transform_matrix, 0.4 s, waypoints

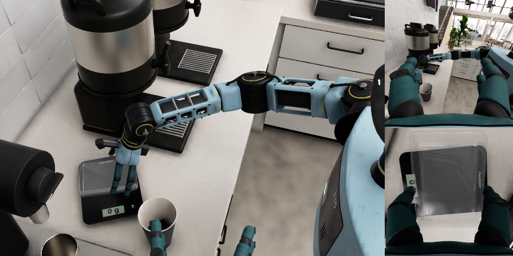R 648 -120 68, 33 17 -93, 45 -89 0, 112, tips 19 -67 129, 19 68 130, -19 73 127, -19 -72 127. L 321 205 481, 15 -99 -7, -98 -16 12, 112, tips 19 66 131, 19 -66 131, -19 -66 131, -19 66 131. Camera 266 457 1009, 18 -64 -75, -96 -29 1
right matrix: 0.833 0.447 0.326 0.648 0.415 -0.895 0.166 -0.120 0.366 -0.003 -0.930 0.068; gripper: 0.112; thumb: 0.019 -0.067 0.129; index: 0.019 0.068 0.130; middle: -0.019 0.073 0.127; ring: -0.019 -0.072 0.127
left matrix: 0.132 -0.980 0.150 0.321 -0.050 -0.158 -0.986 0.205 0.990 0.123 -0.070 0.481; gripper: 0.112; thumb: 0.019 0.066 0.131; index: 0.019 -0.066 0.131; middle: -0.019 -0.066 0.131; ring: -0.019 0.066 0.131

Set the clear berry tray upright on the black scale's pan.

right matrix: 0.828 0.449 0.338 0.656 0.417 -0.894 0.166 -0.128 0.376 0.003 -0.927 0.039; gripper: 0.104; thumb: 0.019 -0.056 0.133; index: 0.019 0.048 0.136; middle: -0.019 0.048 0.135; ring: -0.019 -0.046 0.135
left matrix: 0.131 -0.980 0.150 0.321 -0.051 -0.158 -0.986 0.205 0.990 0.122 -0.070 0.481
